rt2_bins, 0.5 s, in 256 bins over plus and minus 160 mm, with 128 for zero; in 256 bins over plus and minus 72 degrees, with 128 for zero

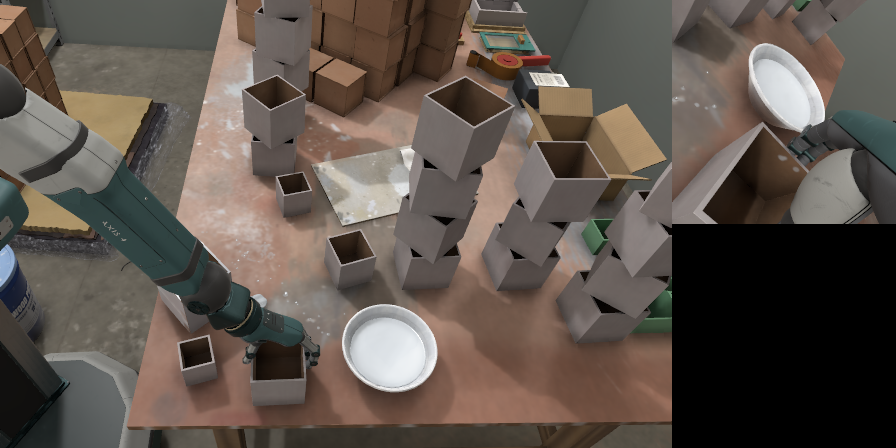R 624 212 879, 3 -11 -99, 88 47 -3, 92, tips 14 -10 124, 21 97 125, 4 98 125. Base. Camera 831 -154 1709, -23 63 -74, 91 42 8

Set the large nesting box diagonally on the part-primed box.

0 127 128 128 142 136 104 50 128 127 128 128 129 128 128 128 128 128 128 128
